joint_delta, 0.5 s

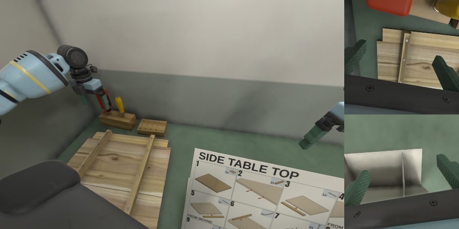R joints 133 43 -94 91 -78 97 -152, 540 -251 265, 1 0 -100, 34 -94 0, 110. L joints 100 76 -60 87 85 -104 18, 467 555 200, 0 1 -100, 17 -99 -1, 110. Torso joints 410. Base. Head 25 40. Camera 188 36 536, 69 32 -64, 42 -91 0

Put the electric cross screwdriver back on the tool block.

R502500501500501502501500 L578467497632563421677500 T499 B500500500 E500500
